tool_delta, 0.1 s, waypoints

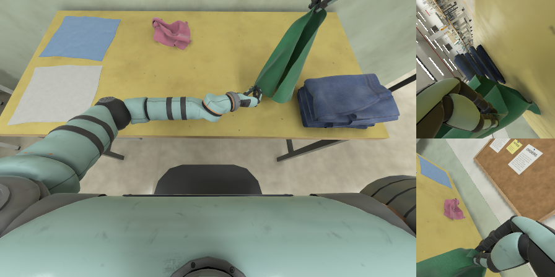R 231 189 365, -13 97 22, -51 -26 82, 0, tips 13 32 105, 18 44 106, 3 42 106. L 173 440 340, 42 24 87, -90 0 43, 0, tips 12 -31 106, 18 -43 106, 3 -41 106. Base. Head 0 63. Camera 1325, 0 95 32, 100 0 0

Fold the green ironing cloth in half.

R502497497500500500500t504535480i498477487m502488493 L499499497500500500500t505462478i496525486m502512492 B500500500 E500499
